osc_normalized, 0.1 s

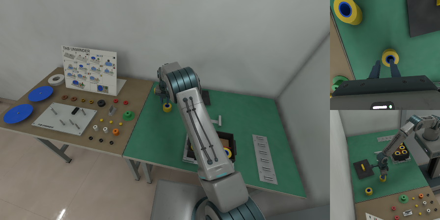R 656 275 866, 0 1 -100, -6 -100 -1, 27. Base. Camera 0 163 1571, 64 11 -76, 17 -99 0

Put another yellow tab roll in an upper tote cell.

[0.000, 0.003, -0.030, 0.000, 0.000, 0.000, 0.52, 0.000, 0.000, 0.000]
